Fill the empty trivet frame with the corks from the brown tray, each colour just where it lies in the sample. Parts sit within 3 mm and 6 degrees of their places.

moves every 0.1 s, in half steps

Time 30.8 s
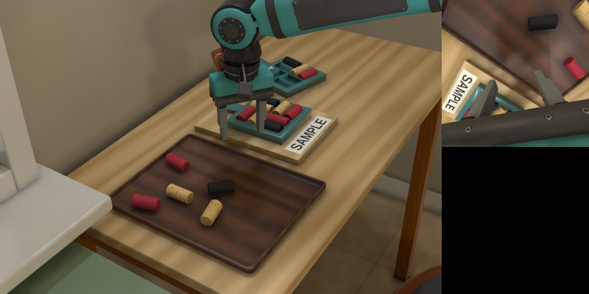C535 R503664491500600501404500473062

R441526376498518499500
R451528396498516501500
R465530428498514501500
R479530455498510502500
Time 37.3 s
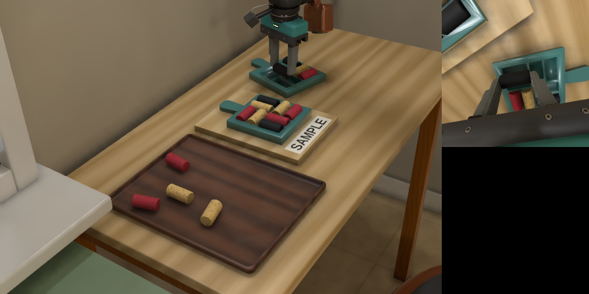C535 R531670571500600500438500578048

R504528495502502501500
R502536497
R502532497
R501522498
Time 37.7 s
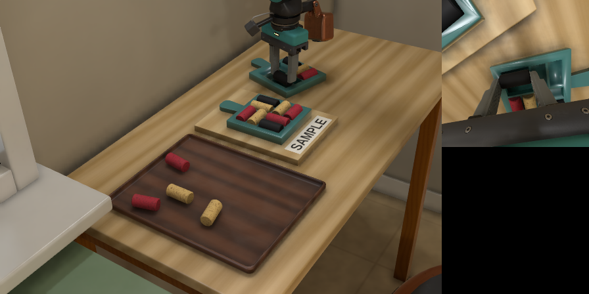C535 R531675571500600500438500579048

R501514498500500500510
R501506498500500500507
hold
hold
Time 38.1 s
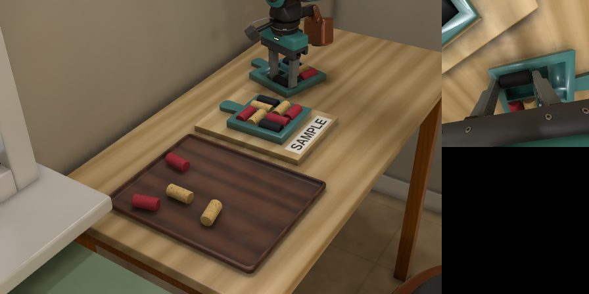C535 R531678571500600500438500579055

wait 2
R501478496
R496458492500500500507
R483438474
R465432450500498500500
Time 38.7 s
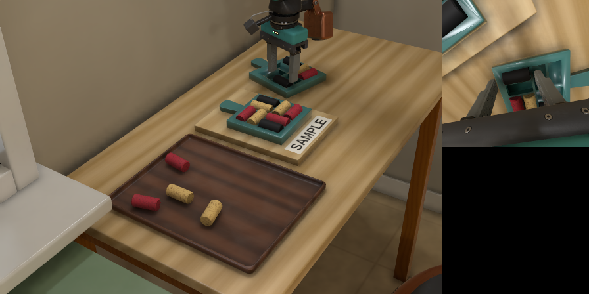C535 R530672570500600500439500579062

R443438420500496500500
R427450399500494500500
R416468387500492500500
R412478383500492500500
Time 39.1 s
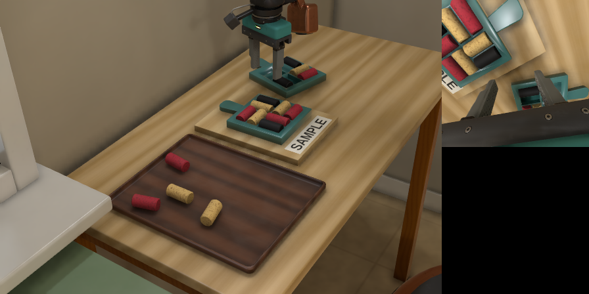C535 R518663554500600500436500577062

R412488380499492502500
R412494381499492502500
R412500381499494502500
R411502380499494501500
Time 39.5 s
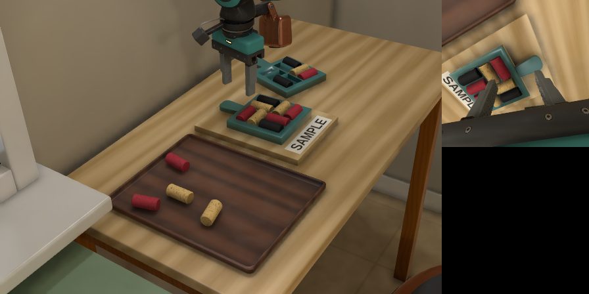C535 R502661533500600501433499574062

R411506378499492501500
R412510380499492501500
R412516381499492501500
R415522384497494500500
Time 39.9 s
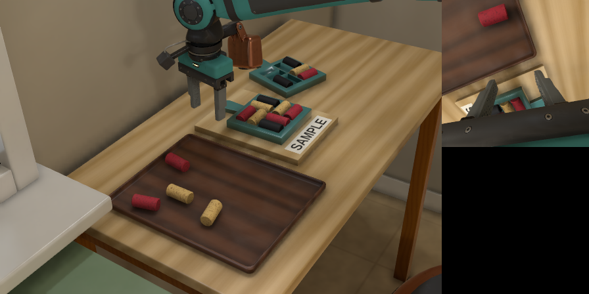C535 R486663512500600501429499571062

R425528397497494500500
R437530413499494501500
R456532440499494501500
R473530463
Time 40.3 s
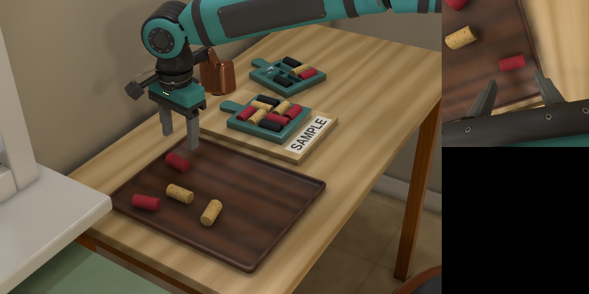C535 R474669495500600501427500568062

R488520484
hold
hold
hold
hold
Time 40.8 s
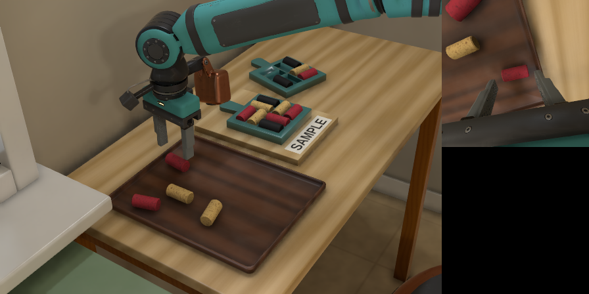C535 R472671493500600500426500568062

hold
R503498500
hold
R503498500
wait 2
R503516500500498500500
R503530500
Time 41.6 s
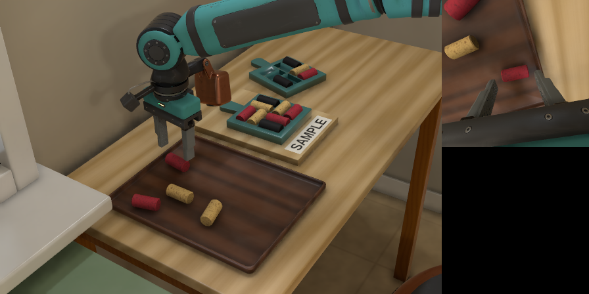C535 R472673494500600500426500567062

R503536500
R500526500
R501514499
hold
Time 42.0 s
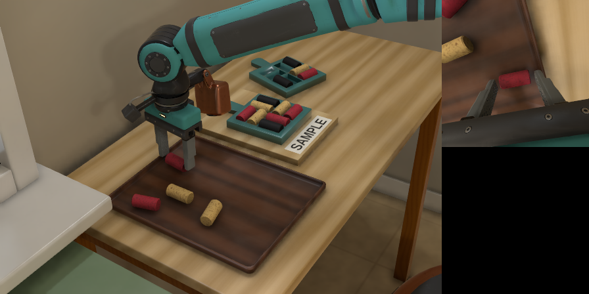C535 R472678494500600500426500567062

R503498500
R503496500500500500482
hold
hold
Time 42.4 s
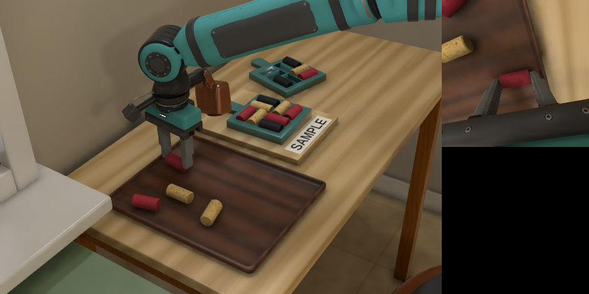C535 R472678494500600500426500567048

hold
hold
R500498500501500501496
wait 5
R504478502
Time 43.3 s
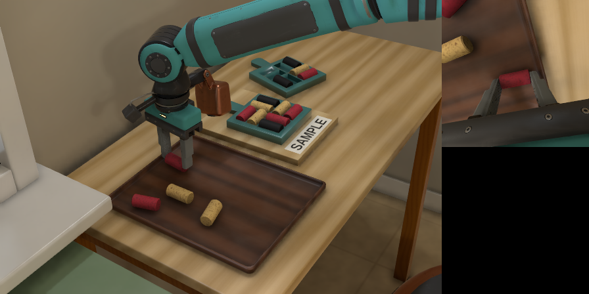C535 R472678494500600500426500567048

R508456506
R524436527
R543432550500502500500
R565440581500504500500
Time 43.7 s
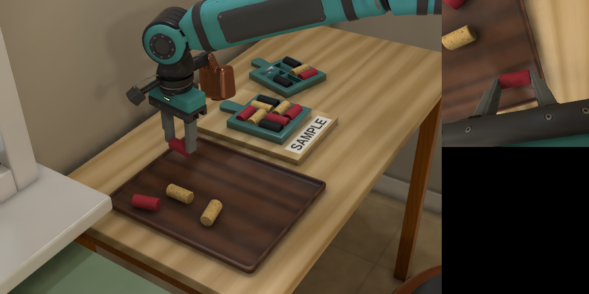C535 R475669498500600500426500567048

R583452603500506500500
R593468616500506500500
R596478621501508499500
R596486621501508499500
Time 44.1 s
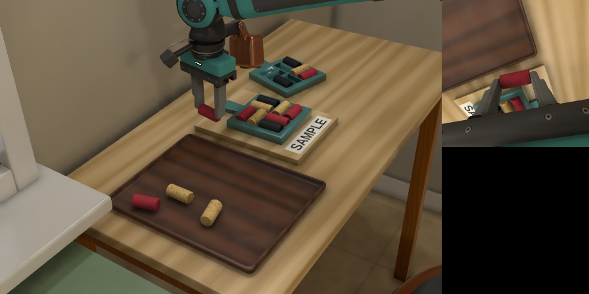C535 R491662517499600499429500570048

R599492622501508499500
R599496622501506499500
R599500622501506499500
R597504621501506499500
